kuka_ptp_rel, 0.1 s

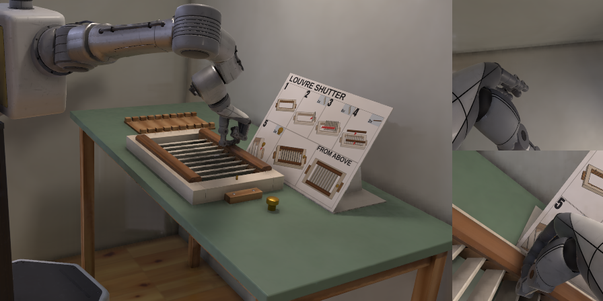R joints 77 98 -94 123 -126 47 -107, 500 -408 53, 0 1 -100, 98 -20 0, 0, tips 19 41 118, 21 53 119, 7 47 71, -11 45 63. L joints -5 31 13 127 -114 11 -90, 515 283 299, 47 -69 56, -85 -52 8, 104, tips 9 10 133, 25 -112 135, 6 -113 135, -11 -113 131. Torso joints 613. Base. Camera -582 -1493 577, 66 67 -33, 73 -68 8

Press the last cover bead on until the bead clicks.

R: PTP_REL {A1 0.46, A2 0.60, A3 0.36, A4 0.27, A5 0.99, A6 0.34, A7 -0.83}
R: GRIP(10.8)
R: SET_thumb({thumb_x -1.5, thumb_y -10.9, thumb_z 1.7})
R: SET_index({index_x -1.5, index_y 11.7, index_z 1.7})
R: SET_middle({middle_x 0.0, middle_y 0.0, middle_z 1.6})
R: SET_ring({ring_x 0.0, ring_y 0.0, ring_z 2.2})
L: PTP_REL {A1 -0.12, A2 0.08, A3 0.03, A4 0.09, A5 0.09, A6 -0.11, A7 0.00}
